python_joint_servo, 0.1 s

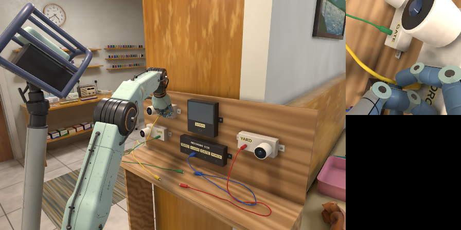R joints -27 13 58 -1 65 30, 581 276 1086, 45 31 -84, 90 -16 42, 17, tips 0 28 101, 8 -6 128, -9 -6 128. Torso joints 53. Base. Camera -190 -503 1393, 71 66 -27, 68 -74 -3
arm.servo_j([-0.476, 0.219, 1.012, -0.011, 1.131, 0.526])
arm.gripper.move(0.017)
arm.move_thumb(0.000, 0.028, 0.101)
arm.move_index(0.008, -0.006, 0.128)
arm.move_middle(-0.009, -0.006, 0.128)
torso.move(0.053)
base.move(0.000, 0.000, 0.000)

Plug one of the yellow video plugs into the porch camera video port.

arm.servo_j([-0.474, 0.218, 1.017, -0.010, 1.126, 0.524])
arm.gripper.move(0.001)
arm.move_thumb(0.000, 0.028, 0.102)
arm.move_index(0.001, 0.002, 0.127)
arm.move_middle(-0.001, 0.002, 0.127)
